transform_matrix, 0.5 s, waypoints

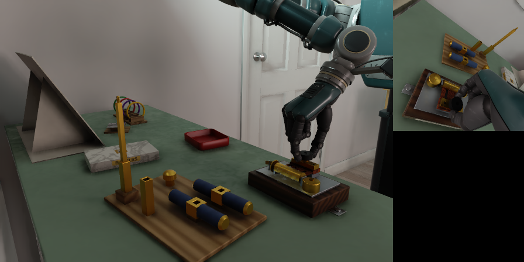R 401 6 918, 0 -1 -100, 97 -24 0, 11, tips 13 29 124, 16 66 126, 7 45 63, -10 43 56, -22 42 51. Base. Camera 905 354 1143, -55 -79 -29, -82 58 -2
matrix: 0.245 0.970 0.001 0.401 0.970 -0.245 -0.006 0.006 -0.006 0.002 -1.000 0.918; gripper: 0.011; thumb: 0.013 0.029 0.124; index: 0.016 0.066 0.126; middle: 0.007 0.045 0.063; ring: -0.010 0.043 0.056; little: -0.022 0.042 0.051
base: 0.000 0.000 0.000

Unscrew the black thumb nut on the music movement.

matrix: -0.725 0.689 0.004 0.402 0.689 0.725 -0.001 0.006 -0.004 0.002 -1.000 0.917; gripper: 0.000; thumb: 0.016 0.047 0.119; index: 0.019 0.047 0.119; ring: -0.011 0.043 0.056
